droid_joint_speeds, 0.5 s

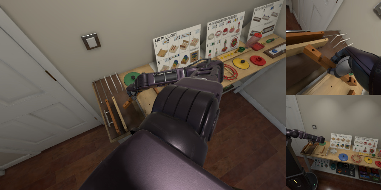R joints -23 66 -11 120 30 -51 48, 335 -318 133, -14 4 -99, 99 -8 -14, 11, tips 12 26 104, 20 49 106, 5 51 105, -8 36 47, -19 36 43. Torso joints 896. Base. Head -56 59. Camera 88 -60 742, 29 -42 -86, -83 -56 0

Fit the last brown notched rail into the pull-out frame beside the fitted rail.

[0.01, -0.25, 0.18, 0.06, -0.23, -0.75, 0.77, 1.00, 0.000, 0.000, 0.000, 0.000, 0.000, 0.000, 0.000, 0.000, 0.000, 0.000, 0.000, 0.000, 0.000, 0.000, 0.000, -0.001, 0.000, 0.000, 0.000, 0.00, 0.00]
